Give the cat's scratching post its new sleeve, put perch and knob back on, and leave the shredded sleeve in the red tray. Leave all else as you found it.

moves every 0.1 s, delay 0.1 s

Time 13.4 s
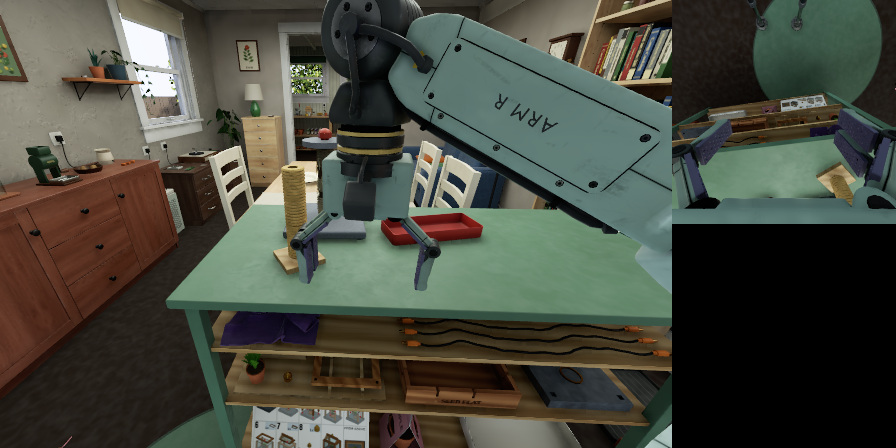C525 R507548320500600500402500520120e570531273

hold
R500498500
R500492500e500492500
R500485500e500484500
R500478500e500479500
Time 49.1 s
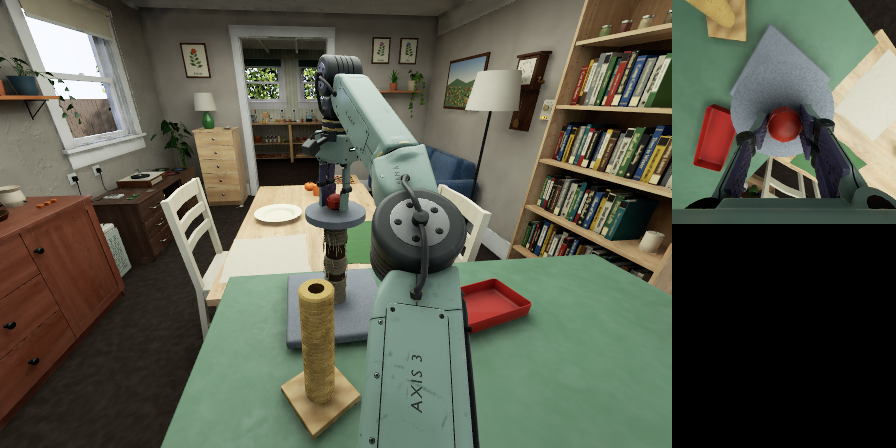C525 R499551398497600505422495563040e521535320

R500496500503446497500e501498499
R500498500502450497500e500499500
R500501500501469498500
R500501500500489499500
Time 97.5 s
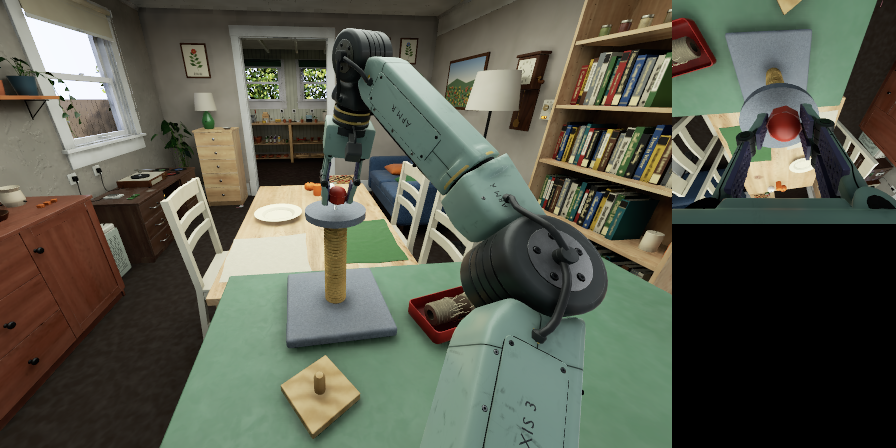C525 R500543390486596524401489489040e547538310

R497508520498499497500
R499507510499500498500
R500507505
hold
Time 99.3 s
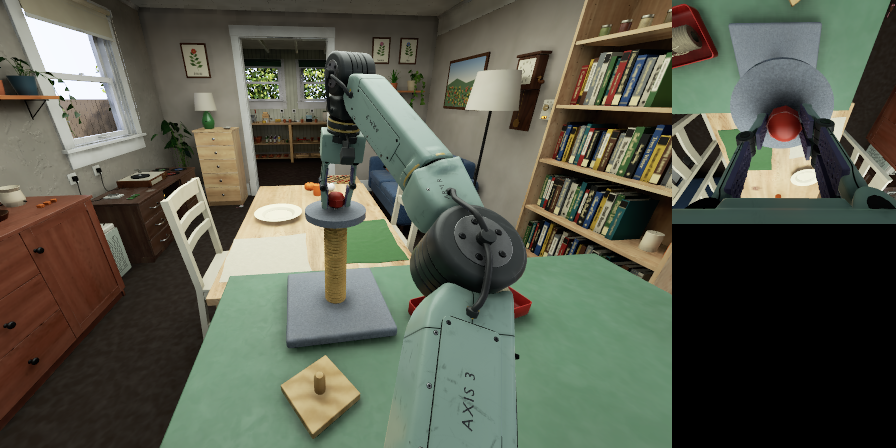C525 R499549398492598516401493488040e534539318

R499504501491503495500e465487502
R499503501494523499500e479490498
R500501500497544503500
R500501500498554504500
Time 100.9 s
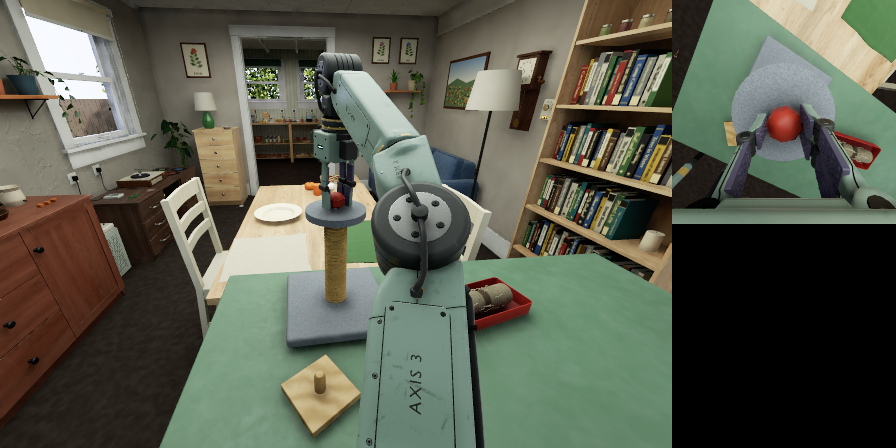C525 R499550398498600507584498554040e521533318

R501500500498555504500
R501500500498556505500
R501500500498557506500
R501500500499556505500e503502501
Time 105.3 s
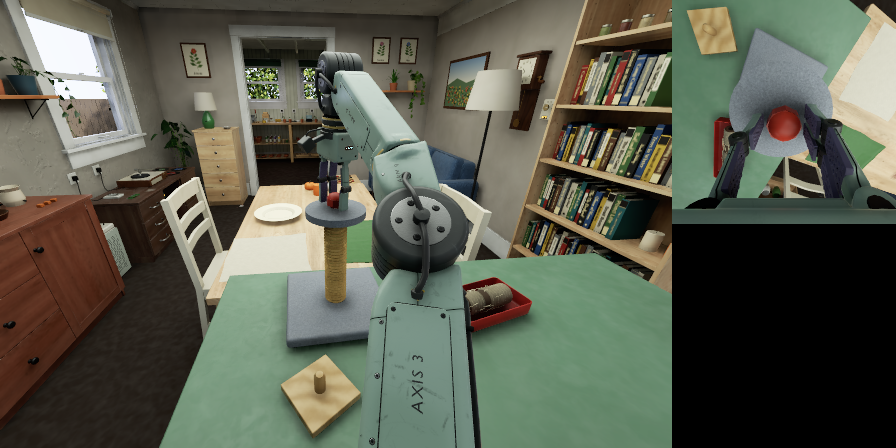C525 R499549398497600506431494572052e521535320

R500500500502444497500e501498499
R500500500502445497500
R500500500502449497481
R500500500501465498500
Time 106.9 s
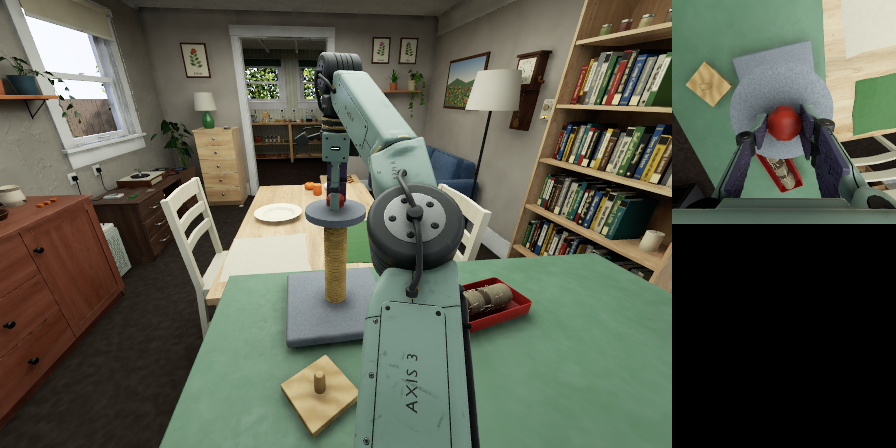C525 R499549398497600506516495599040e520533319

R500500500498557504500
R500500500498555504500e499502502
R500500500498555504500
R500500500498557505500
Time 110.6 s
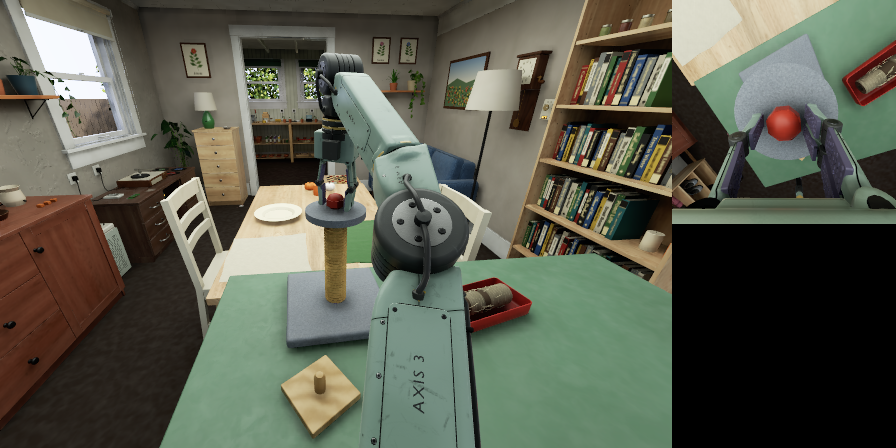C525 R499550398497600506597505478052e521535320

R499500500502445497500
R500500500502445496500
R500500500502445496500
R500500500502443497500
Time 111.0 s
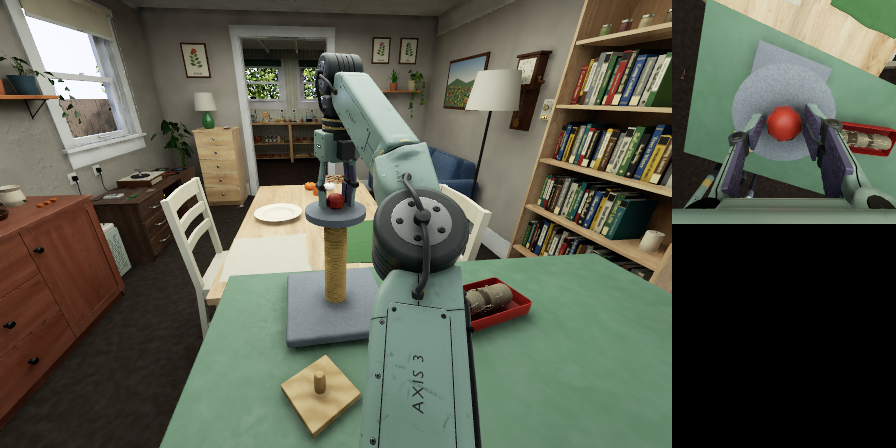C525 R499550398497600506583499556052e521535320

R500500500501445497500e499498498
R500500500502445497500
R500499500502445497500
R501500500502445496500
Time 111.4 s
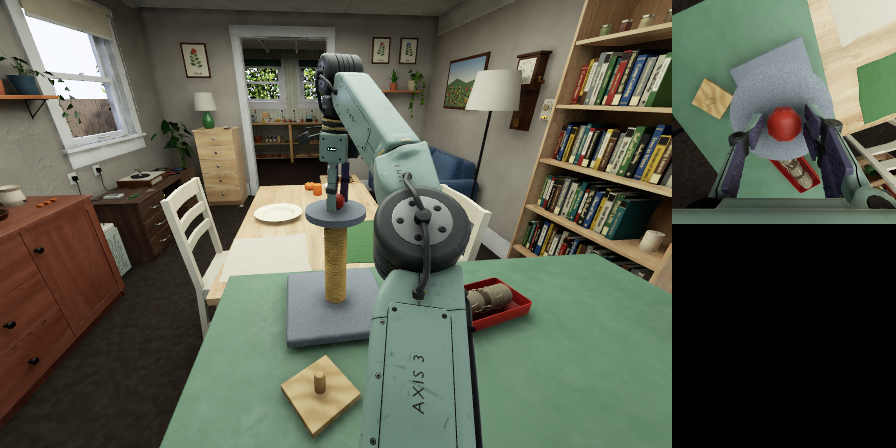C525 R499550398497600506515494599052e521534319

R500500500502445496500
R500500500501445497500
R500500500501445497500e498498499
R500501500502444497500
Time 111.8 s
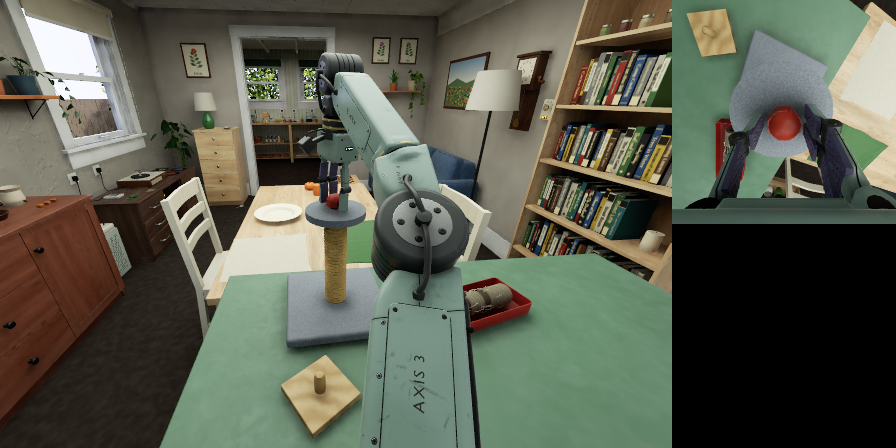C525 R499550398497600506439493579052e521535320

R500500500502444496500
R500500500502445496500
R500500500502448497481
R500500500501466498500
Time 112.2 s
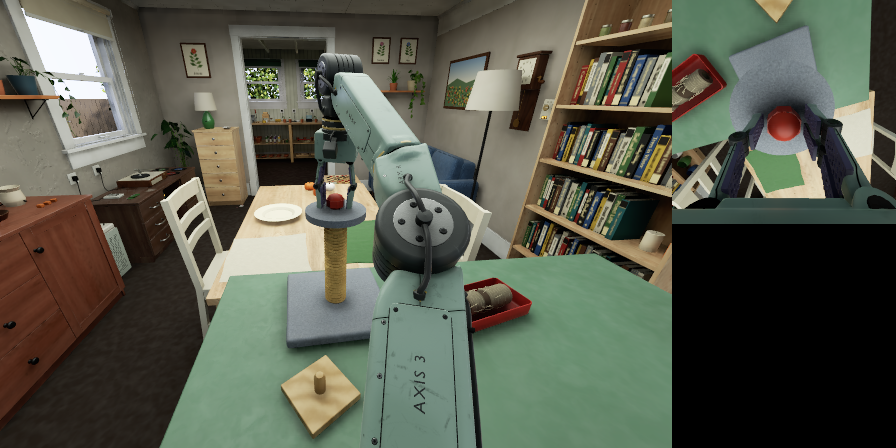C525 R499550398497600506401497510052e521535320

R500500500500488499500
R500500501499519501500
R500500500499543503500
R500500500499554503500e500495497
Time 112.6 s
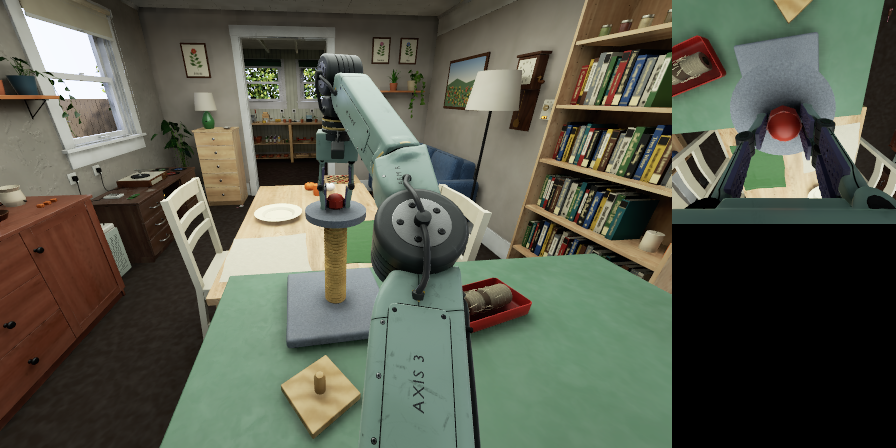C525 R499550398497600506400497509041e521535320

R500500500498556504492
R500500500499555504500
R500499500499556504500
R500499500499557505500
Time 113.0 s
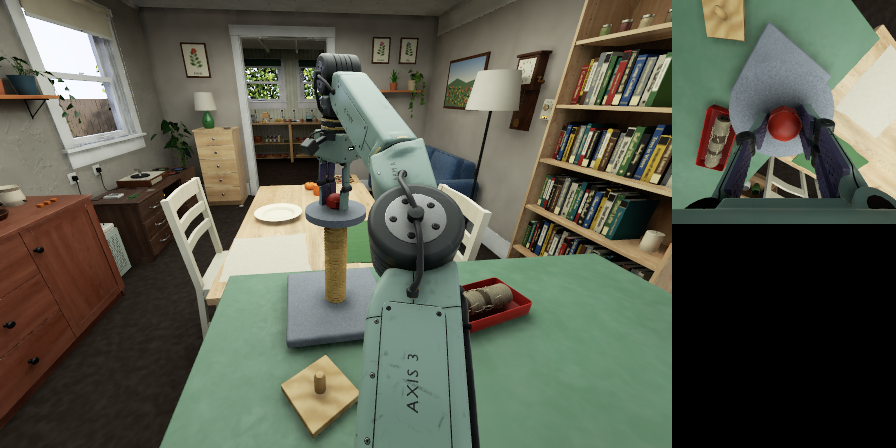C525 R499550398499600505438495579040e520534319

R500499500500557505500
R500499500500555504500
R500499500499556504500e502501501
R500499500499555504500
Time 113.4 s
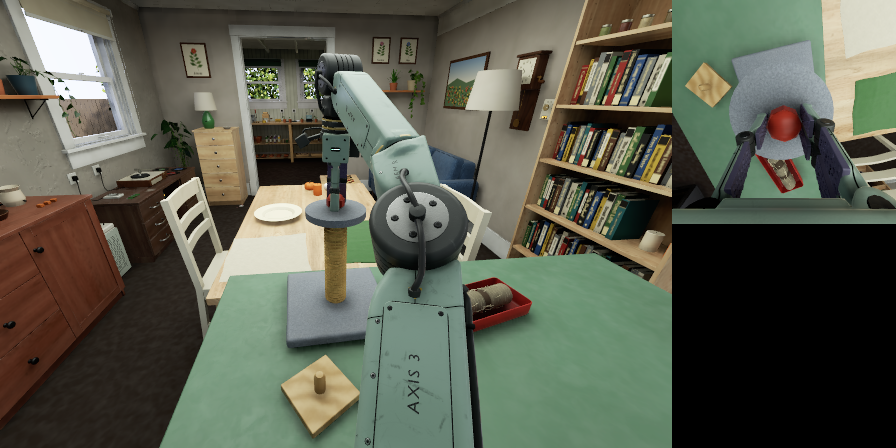C525 R499550398497600506517495598040e521533319

R500499500498556503500
R500499500498557503500
R500499500498556504500
R500499500498557505500e500502501
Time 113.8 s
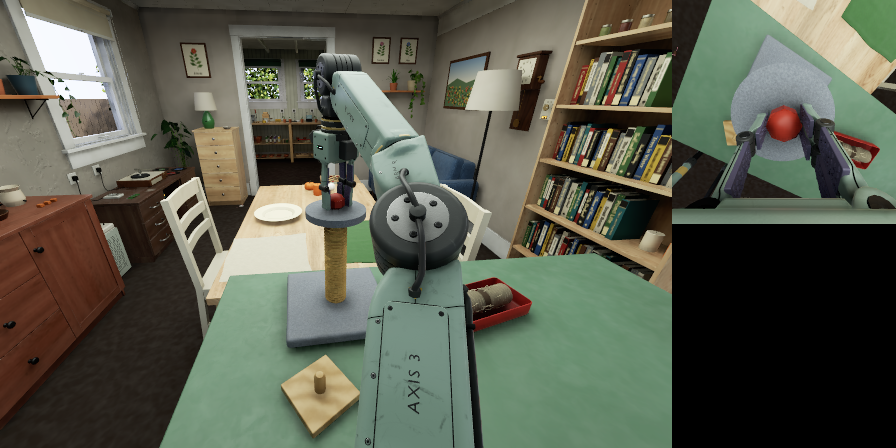C525 R499550398498600506584498554040e521533319

R500499500498556505500
R500499500498557505500
R500499500499557505500
R500498500499556505500e502502501
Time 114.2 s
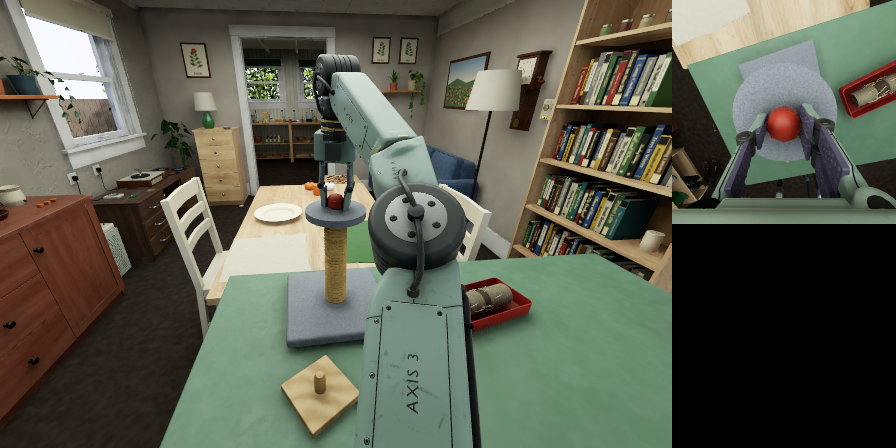C525 R499550398499600506597502475040e521533319

R500498500499556506500
R500498500500556506500
R500498500500556505500
R500498500500556505500e503501499
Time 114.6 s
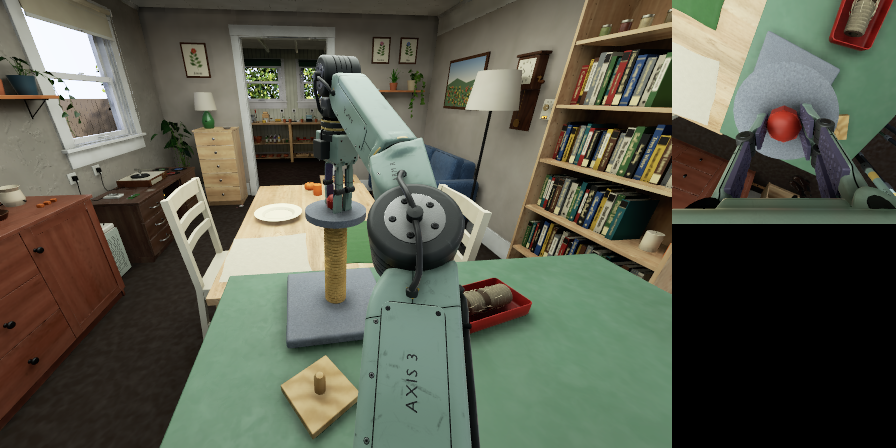C525 R499551398498600505538505407040e520533319

R500498500500557505500
R500498500500556504500
R500498500500556503500
R500498500499557504500e502501501
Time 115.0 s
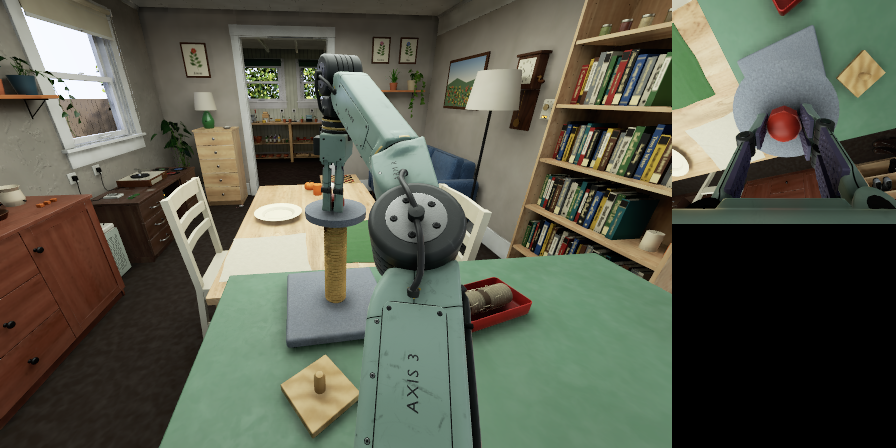C525 R499550398497600505467504406040e520533319

R500498500499553504500
R500498500499532503500
R500498500500512501500
hold
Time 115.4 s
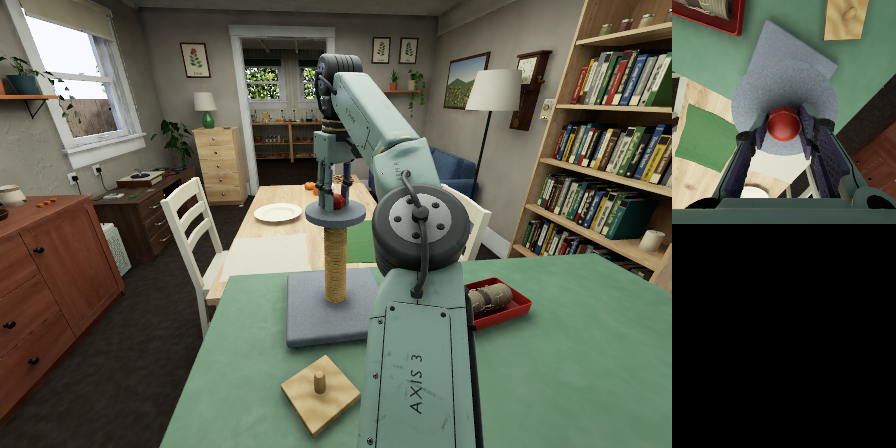C525 R499550398497600506419501441040e521533319

hold
R500498500500498500511
R500498500500493500500
R500498500501475499500
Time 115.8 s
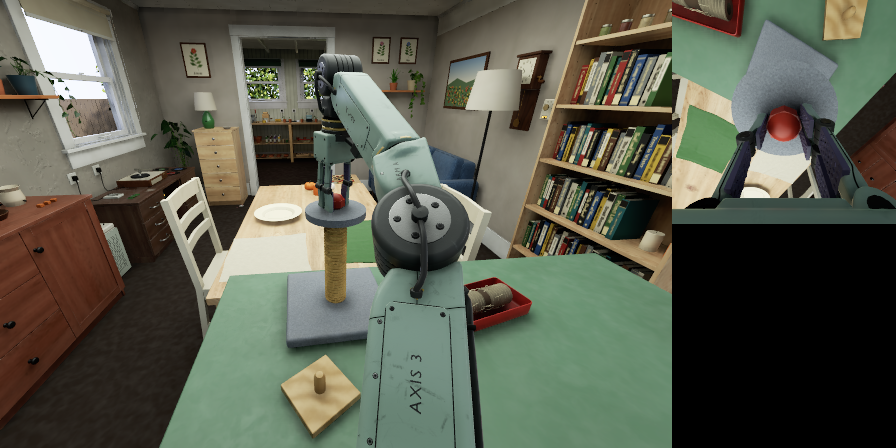C525 R499550398497600506420501440041e521533319

R500499500502456498500
R500501500502446497500
R500501500501445496500
R500500500501445496500
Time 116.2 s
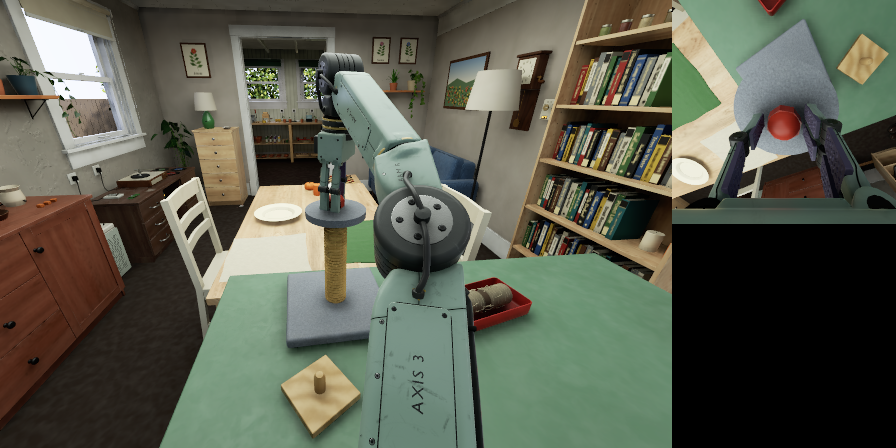C525 R499550398497600506470505405051e521534319

R500500500502443497500
R500500500502444497500
R500500500502445497500
R499500500502445497500
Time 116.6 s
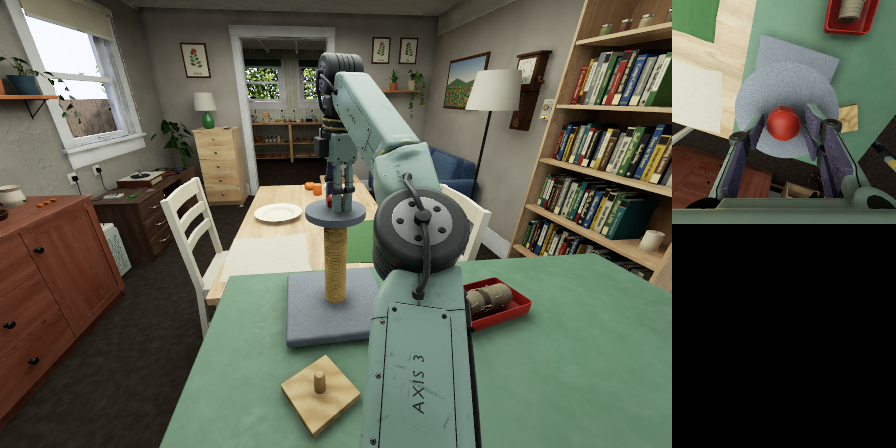C525 R499550398497600506558507419051e521535320

R500500500502444496500
R500500500502445496500e499498499
R500500500501445497500
R500500500501445497500
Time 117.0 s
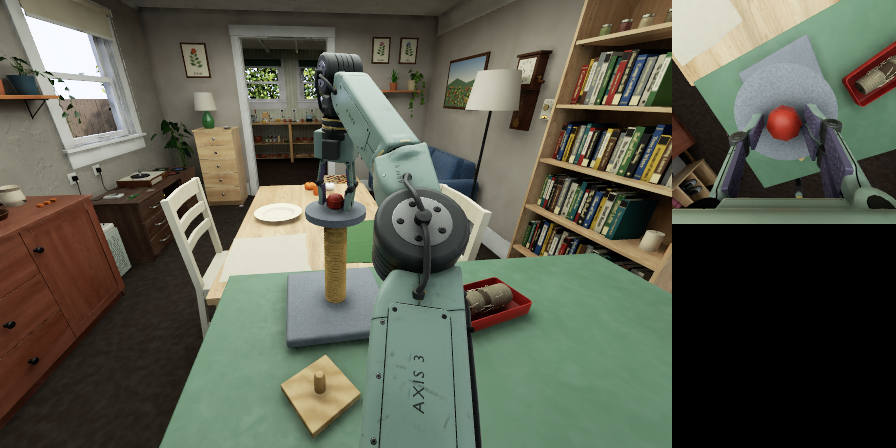C525 R499550398497600506598504479051e521535320

R500500500502445497500
R500500500502444497500e503498498
R500500500502446497500
R500500500502446497500
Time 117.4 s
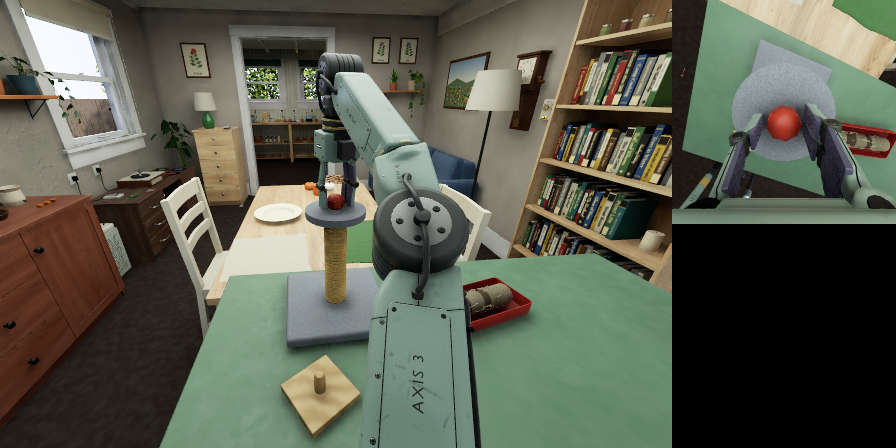C525 R499550398497600506582499557051e521535320

R500500500502445496500
R500500500502444496500
R500500500502444497500e499499500
R500500500501444497500
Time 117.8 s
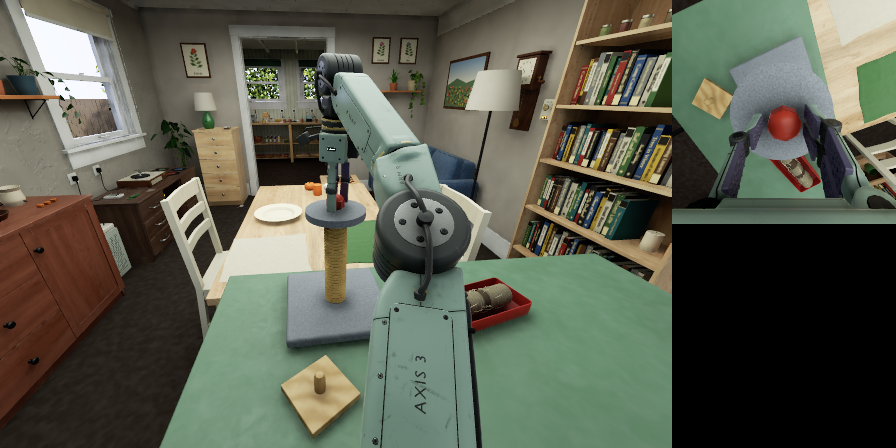C525 R499550398497600506515494599051e522535320

R500500500501445497500
R500500500502445497500
R500500500502445497500e502498498
R500500500502444496500
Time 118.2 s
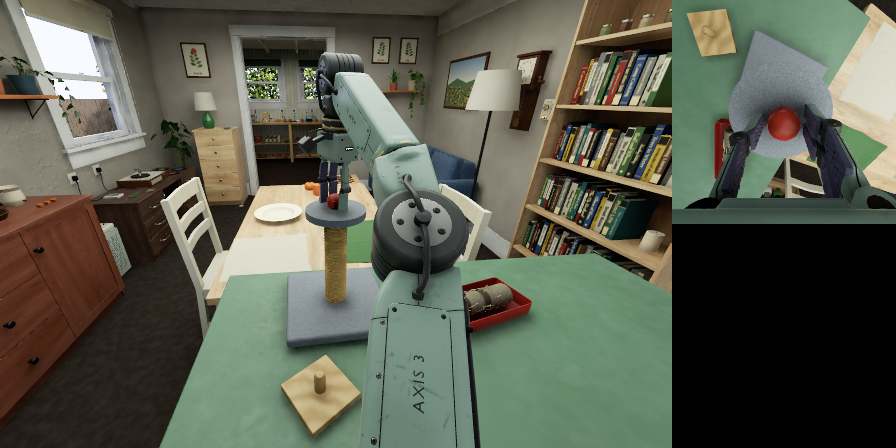C525 R499550398496600506439493579051e521535320

R500500500502444496500
R500500500502445497500
R500500500502448497481
R500500500501465498500
